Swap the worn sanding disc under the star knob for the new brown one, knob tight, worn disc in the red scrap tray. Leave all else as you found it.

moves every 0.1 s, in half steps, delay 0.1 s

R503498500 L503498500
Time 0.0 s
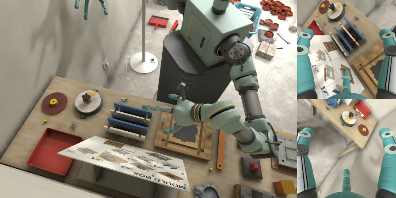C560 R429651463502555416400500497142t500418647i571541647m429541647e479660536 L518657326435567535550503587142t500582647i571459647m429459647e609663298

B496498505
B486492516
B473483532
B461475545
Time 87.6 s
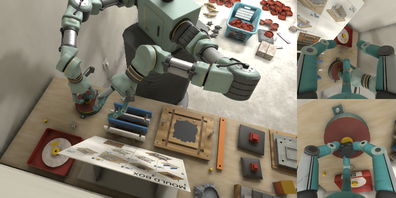C560 R429696364500600500538500408032t500475646i520511645m479512646e430625434 L465647324434557452453418466052t500534647i530483647m471483647e571610330

hold
Rt500514494i485492492m517489491
Rt500517493i482491491m519487489
Rt500519491i480489489m522486487
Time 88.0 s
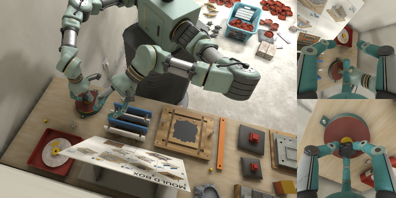C560 R429696364500600500489500401032t500475646i520511645m479512646e430625434 L465647324434557452453418467052t500534647i530483647m471483647e571610330

Rt500520491i479489488m523486486
Rt500515494i484491492m518489491
R501494502500498500500t500505498i494497498m506496498
R501494502500494500500t500499500i501500500m499500500
R501496502500482500500t500498500i502501500m498501500
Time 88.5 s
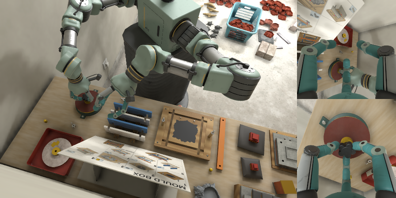C560 R429696364500600500488500401033t500474646i520511645m478512646e430625434 L465647324434557452453418466052t500534647i530483647m471483647e571610330

R501496504500466500500t500498500i503502500m498502500
R501496504500430500500t500497500i503502500m497503500
R501498504500394500500t500496500i505503501m496503500
R501498504500366500500i505503501
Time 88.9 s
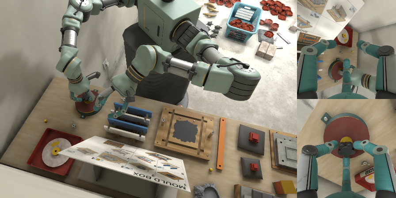C560 R430696364500600500509500400040t500470646i523513645m475514646e431625434 L466647324434557452453418466052t500534647i530483647m471483647e571610330

R501498504500352500500i504503501
R501498504500346500500
R501498504500344500500
R500498503500342500500
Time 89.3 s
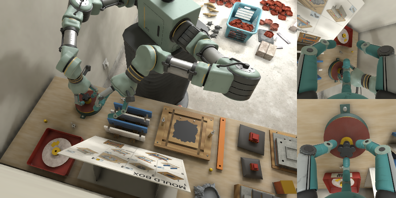C560 R430696364500600500575500434047t500468646i527516646m472516646e431625434 L465647324434557452453418466052t500534647i530483647m471483647e571610330

R500498503500342500500
R500498503500342500500
R501498504500344500500
R501496504500344500500
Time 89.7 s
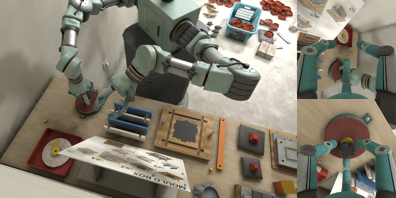C560 R429696364500600500600500509048t500468646i527516646m472516646e431625434 L465647324434557452453418466052t500534647i530483647m471483647e571610330

R501496504500344500500
R501496504500342500500
R503498503500342500500
R501498504500342500500
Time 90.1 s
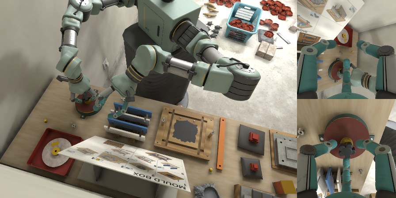C560 R429696364500600500562500579048t500468646i527516646m472516646e431625434 L465647324434557452453418466052t500534647i530483647m471483647e571610330

R500498503500342500500
R500498503500344500500
R500496503500344500500
R503498503500344500500
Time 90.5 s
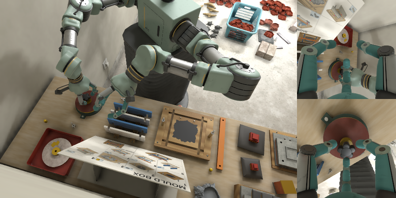C560 R429696364500600500485500599048t500468646i527516646m472516646e431625434 L465647324434557452453418466052t500534647i530483647m471483647e571610330

R503496503500342500500
R501496504500342500500
R501496504500342500500
R501498504500344500500
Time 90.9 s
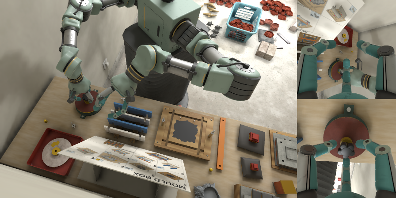C560 R430696364500600500418500557048t500468646i527516646m472516646e431625434 L465647324434557452453418466052t500534647i530483647m471483647e571610330

R500498503500344500500
R500498503500344500500
R500498503500350500500
R501498504500388500500
